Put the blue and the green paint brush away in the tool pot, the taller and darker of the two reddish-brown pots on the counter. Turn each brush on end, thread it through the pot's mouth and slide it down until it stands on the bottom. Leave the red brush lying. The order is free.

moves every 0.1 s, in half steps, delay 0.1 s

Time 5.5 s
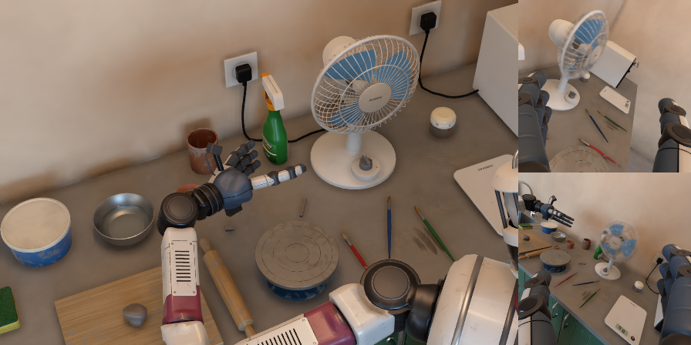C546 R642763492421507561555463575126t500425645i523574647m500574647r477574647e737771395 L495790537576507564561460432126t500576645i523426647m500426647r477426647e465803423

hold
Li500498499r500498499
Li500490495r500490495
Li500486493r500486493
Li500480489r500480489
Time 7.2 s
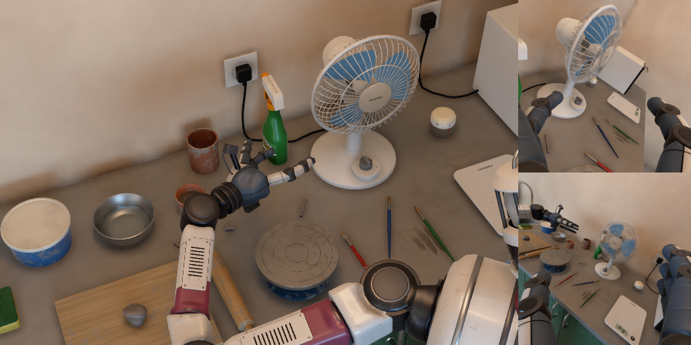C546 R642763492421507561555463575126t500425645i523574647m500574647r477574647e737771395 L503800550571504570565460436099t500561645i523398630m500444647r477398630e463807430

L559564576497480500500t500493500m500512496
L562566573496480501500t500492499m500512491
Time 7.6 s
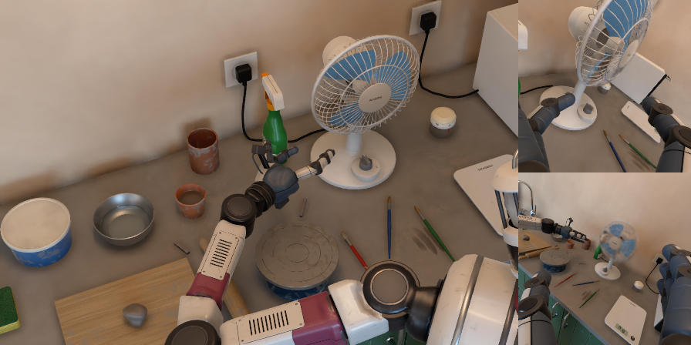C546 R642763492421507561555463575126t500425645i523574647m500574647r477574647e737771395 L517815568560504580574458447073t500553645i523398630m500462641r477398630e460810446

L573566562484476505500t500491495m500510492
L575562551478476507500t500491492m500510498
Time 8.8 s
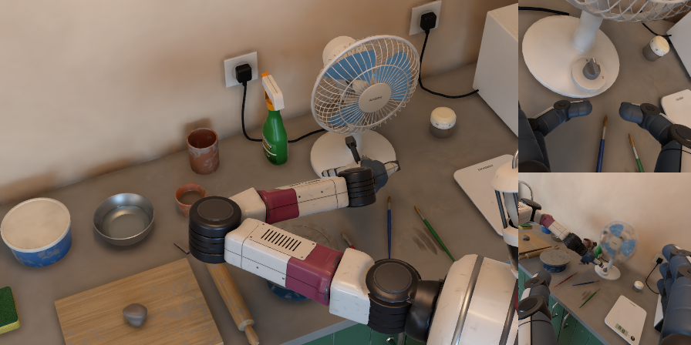C546 R642763492421507561555463575126t500425645i523574647m500574647r477574647e737771395 L552842577522565573594467502024t500523628i523398630m500482629r477398630e470792501

L527512469464502518500t500500501i500499499m500497502r500499499
L522514470465504520500i500497497r500497497
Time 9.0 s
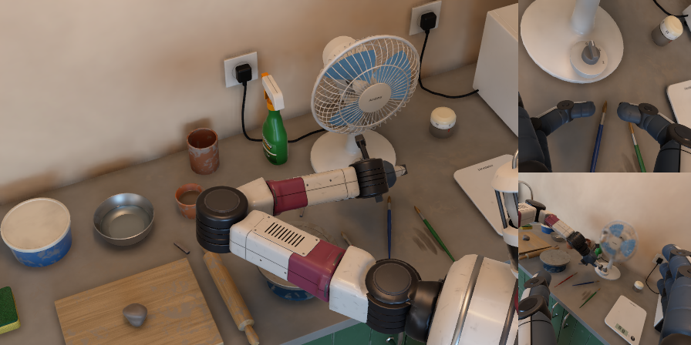C546 R642763492421507561555463575126t500425645i523574647m500574647r477574647e737771395 L555843573517575563596474505019t500522628i523400632m500485628r477400632e473791506

L521514471465506520500t500501501i500497497r500497497
L519514472468510520500i500497497m500497501r500497497
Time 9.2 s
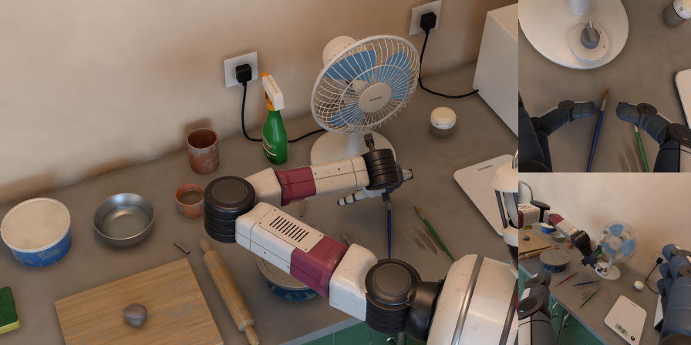C546 R642763492421507561555463575126t500425645i523574647m500574647r477574647e737771395 L557845570512584553598481507023t500522629i523400631m500481630r477400631e477790511

L516516475469514522500
L512520480472516522500
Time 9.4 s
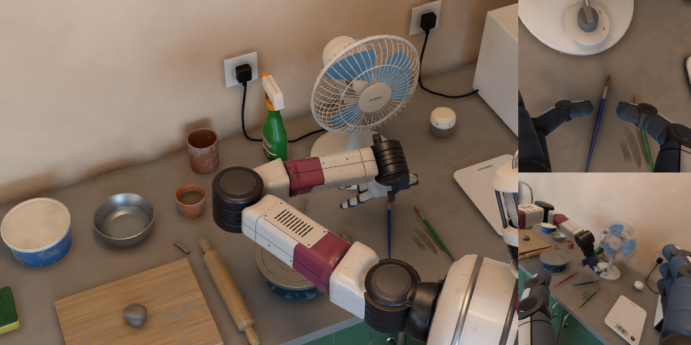C546 R642763492421507561555463575126t500425645i523574647m500574647r477574647e737771395 L559847567508590543599489504025t500522629i523400631m500480631r477400631e481789515

L509522485474516522500
L505520491479516519500
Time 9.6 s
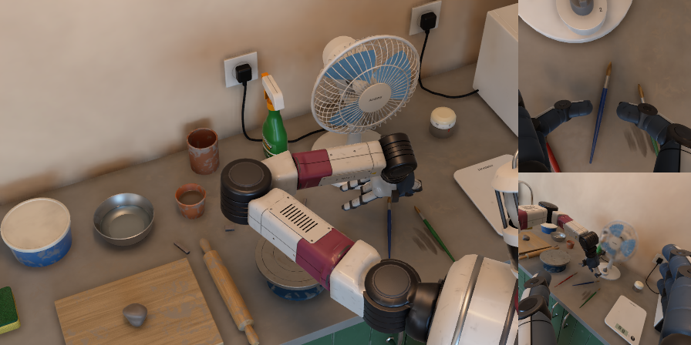C546 R642763492421507561555463575126t500425645i523574647m500574647r477574647e737771395 L560848565504593535600495501025t500522629i523400631m500479631r477400631e483788517

L504516495485514514500
L500510497492508506500
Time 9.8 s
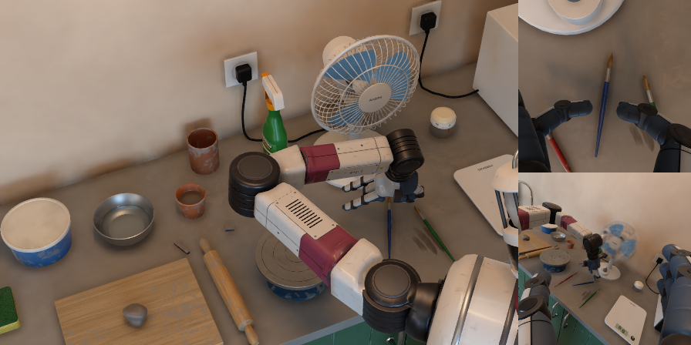C546 R642763492421507561555463575126t500425645i523574647m500574647r477574647e737771395 L561851564499596528600503495025t500522629i523400631m500479631r477400631e487787520

hold
hold
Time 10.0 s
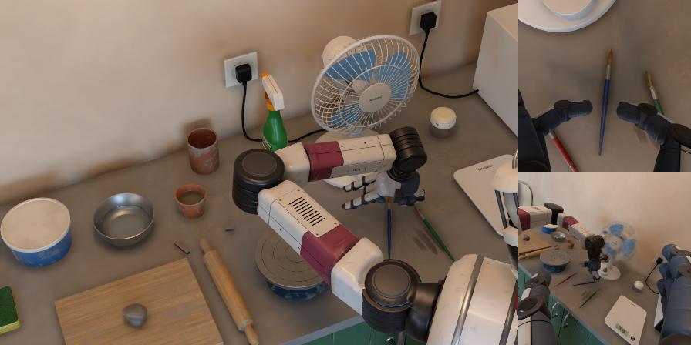C546 R642763492421507561555463575126t500425645i523574647m500574647r477574647e737771395 L561852563497597525599505491025t500522629i523400631m500479631r477400631e488787522

L500502500498500501500
L500514503491500502500
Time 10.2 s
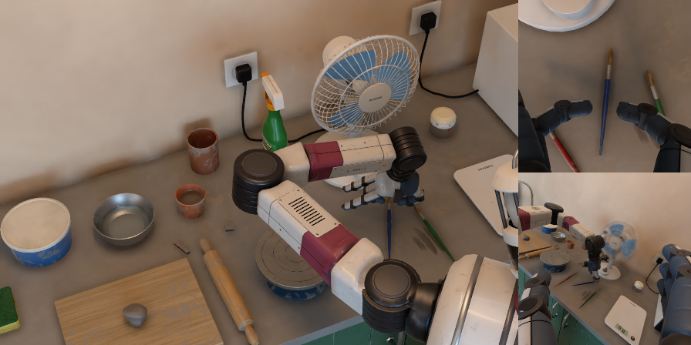C546 R642763492421507561555463575126t500425645i523574647m500574647r477574647e737771395 L561852563497597524599505491025t500522629i523400631m500479631r477400631e488787522

L499528506482500504500
L501542507474500505500
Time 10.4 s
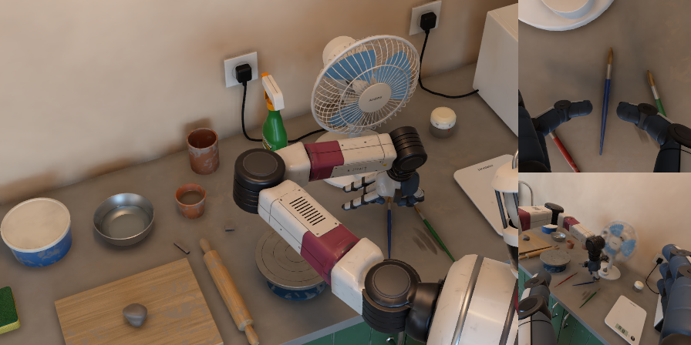C546 R642763492421507561555463575126t500425645i523574647m500574647r477574647e737771395 L561854563496598520599506491025t500522629i523400631m500479631r477400631e490788523

L501550507469500506500
L499548506475500504500
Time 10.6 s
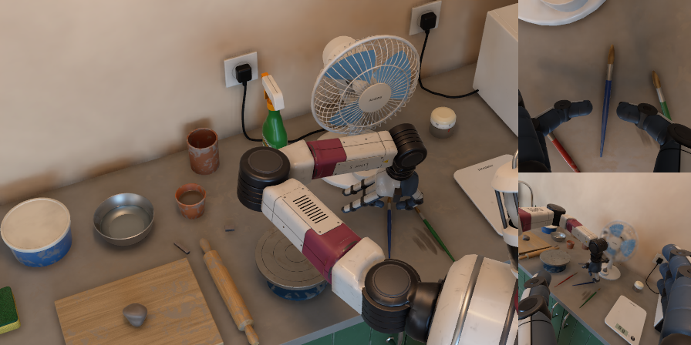C546 R642763492421507561555463575126t500425645i523574647m500574647r477574647e737771395 L561857564495599513599506490025t500522629i523400631m500479631r477400631e491788525

L500538503486500501500
L500528500
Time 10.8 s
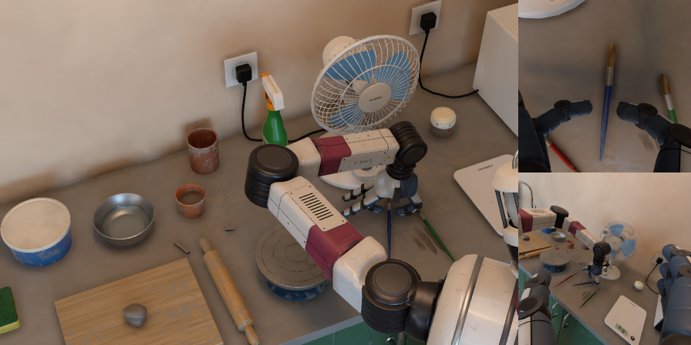C546 R642763492421507561555463575126t500425645i523574647m500574647r477574647e737771395 L560863564493600502599507490025t500522629i523400631m500479631r477400631e495790527

L500520500e504514502
L500510500
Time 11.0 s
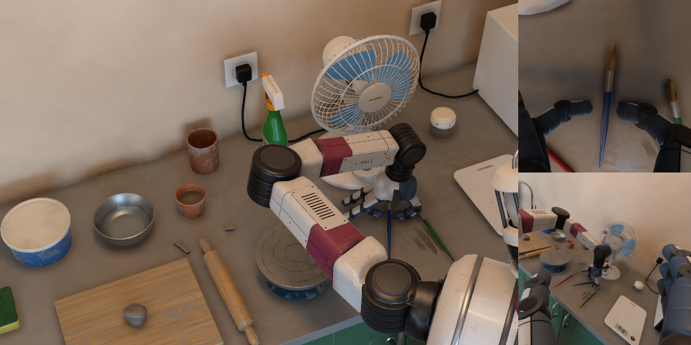C546 R642763492421507561555463575126t500425645i523574647m500574647r477574647e737771395 L560866564493600501599507489025t500522629i523400631m500479631r477400631e496791528

hold
hold
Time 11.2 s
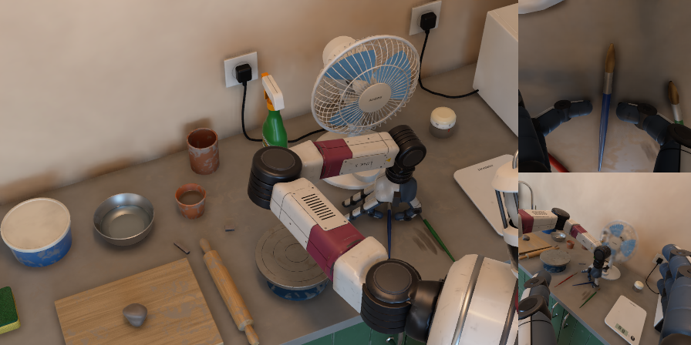C546 R642763492421507561555463575126t500425645i523574647m500574647r477574647e737771395 L561866564493600501599507489025t500522628i523400631m500479631r477400631e496792528

Lt500502502
hold
Lt500496501i500497498m500505500r500497498
hold
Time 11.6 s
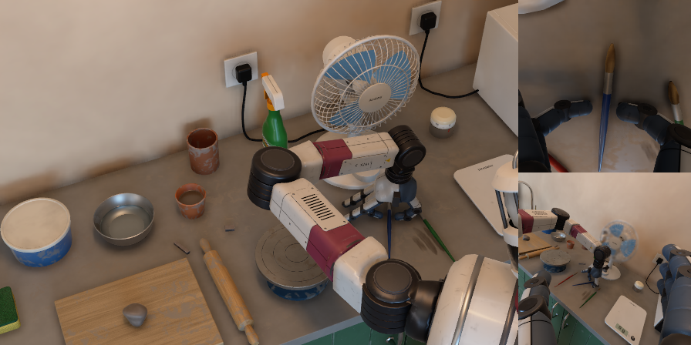C546 R642763492421507561555463575126t500425645i523574647m500574647r477574647e737771395 L561866564494600501599507489025t500522628i523400631m500479631r477400631e495792527

L498506501500500503500m500505500
Lt500497501m500505500
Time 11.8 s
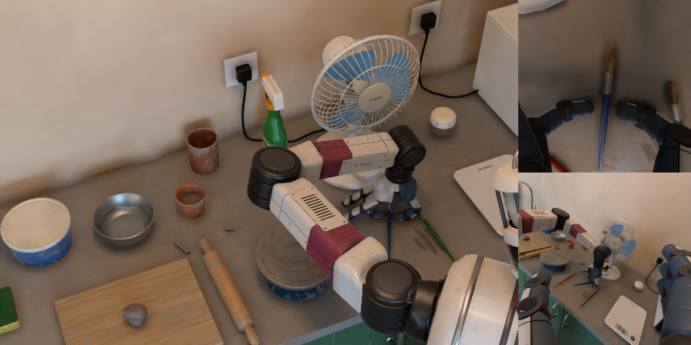C546 R642763492421507561555463575126t500425645i523574647m500574647r477574647e737771395 L561866564494600501599507489018t500519628i523398630m500483631r477398630e496792528

Lm500505500
Lt500498501m500505500
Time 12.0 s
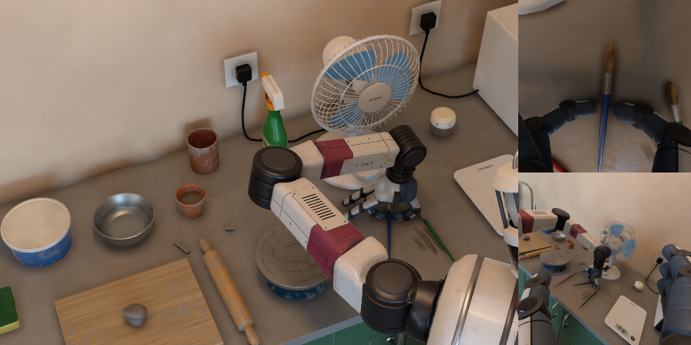C546 R642763492421507561555463575126t500425645i523574647m500574647r477574647e737771395 L561866564493600501599507489016t500518628i523398629m500485631r477398629e496792528

Lt500497501m500505500
Lt500497501m500505500
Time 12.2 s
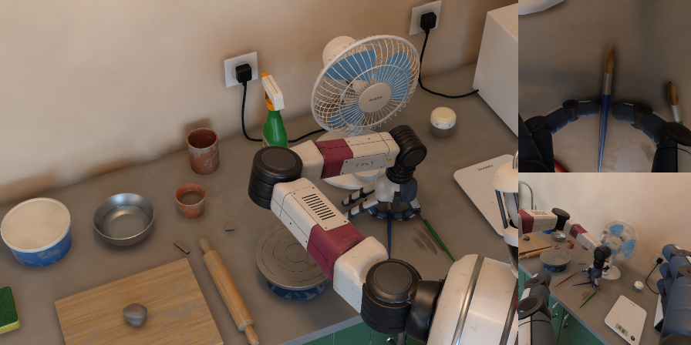C546 R642763492421507561555463575126t500425645i523574647m500574647r477574647e737771395 L561866564493600501599507489011t500517628i523397629m500489631r477397629e496792528

Lt500497501m500505500
Lt500497501m500505500
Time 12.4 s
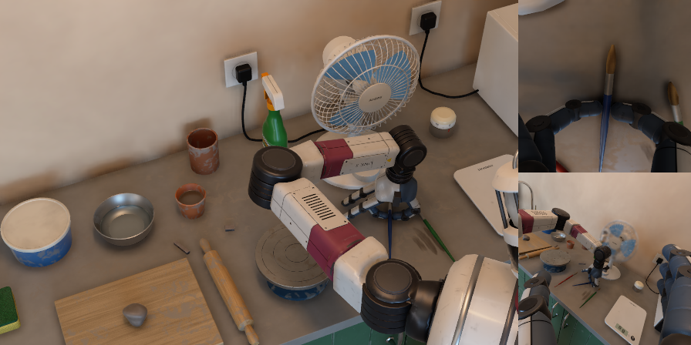C546 R642763492421507561555463575126t500425645i523574647m500574647r477574647e737771395 L561866564493600501599507489006t500515628i523397629m500491631r477397629e496792528

Lt500501501m500502499
Lt500499499i500504503m500504497r500504503
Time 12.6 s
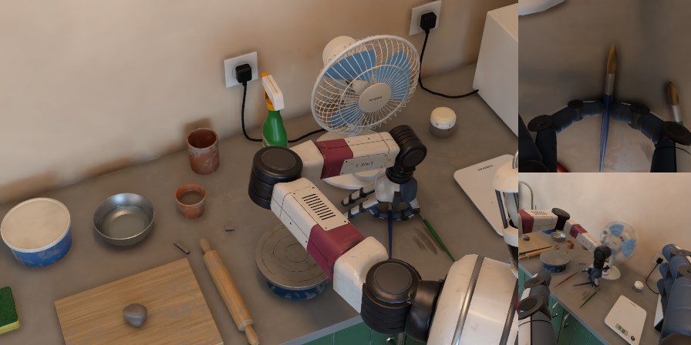C546 R642763492421507561555463575126t500425645i523574647m500574647r477574647e737771395 L561866564493600501599507489004t500514628i523397629m500492631r477397629e496791528

Li500506505m500505496r500506505
Lt500497499i500506505m500506497r500506505
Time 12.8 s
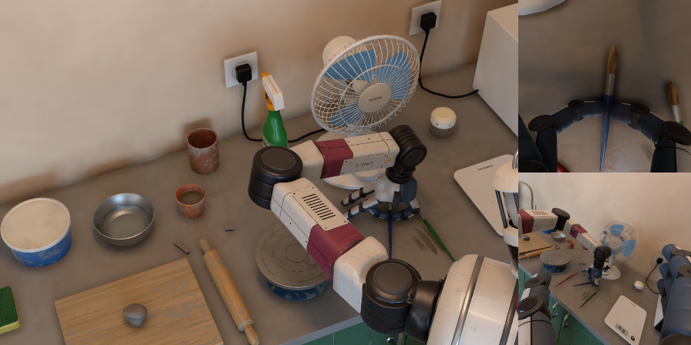C546 R642763492421507561555463575126t500425645i523574647m500574647r477574647e737771395 L561866564493600501599507489004t500514628i523400631m500493630r477400631e496792528

Li500506505m500505498r500506505
Li500506505r500506505
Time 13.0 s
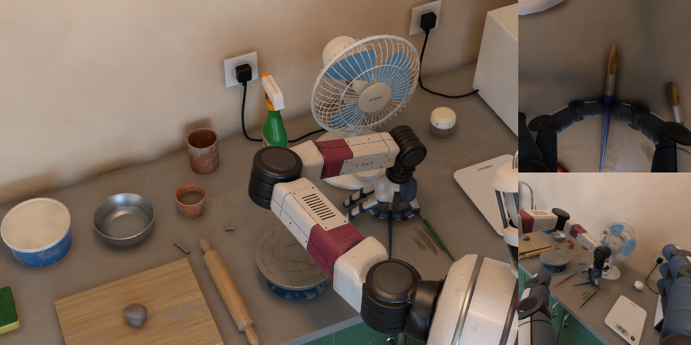C546 R642763492421507561555463575126t500425645i523574647m500574647r477574647e737771395 L561866564493600501599507489003t500514627i523403634m500493630r477403634e496792528

Li500507505r500507505
L499500498t500498500i500507504r500507504
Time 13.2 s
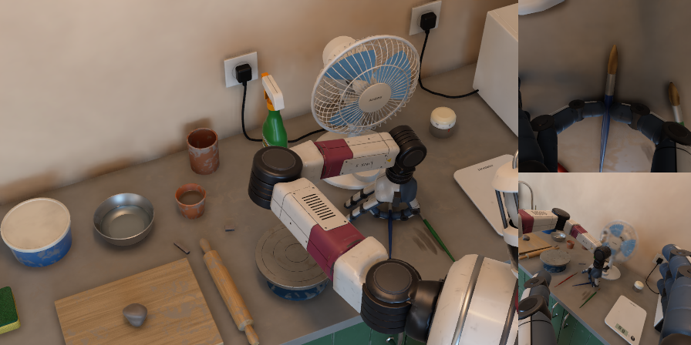C546 R642763492421507561555463575126t500425645i523574647m500574647r477574647e737771395 L561866564493600501599507489003t500514627i523406637m500493630r477406637e496792528

L496488498
L494470495503498500500i500506504r500506504
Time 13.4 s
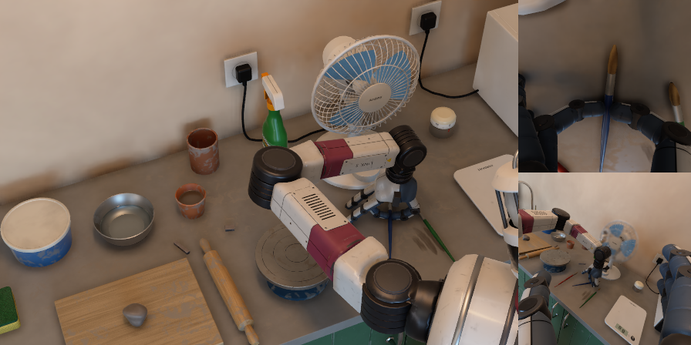C546 R642763492421507561555463575126t500425645i523574647m500574647r477574647e737771395 L560866564492600501599508489003t500514628i523410639m500493631r477410639e496791528

L483444485512492499500t500496499i500506504m500505497r500506504
L470424478519488498500
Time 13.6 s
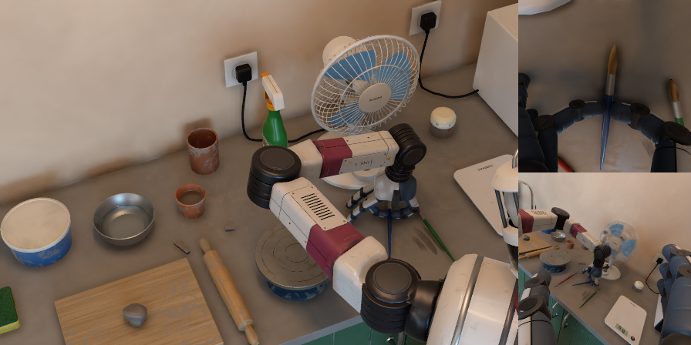C546 R642763492421507561555463575126t500425645i523574647m500574647r477574647e737771395 L560862564492600502599508491003t500515628i523413641m500494631r477413641e493789526

L456412473523484500500
L446408476525480503500
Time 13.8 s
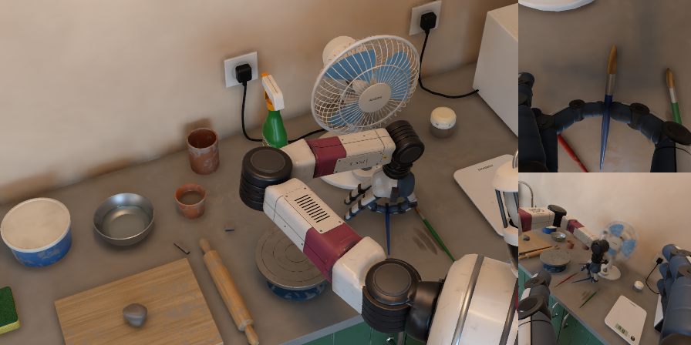C546 R642763492421507561555463575126t500425645i523574647m500574647r477574647e737771395 L556854561493599510600508496003t500514628i523416643m500493631r477416643e487787521

L438410482528478504500
L433414489528478504500
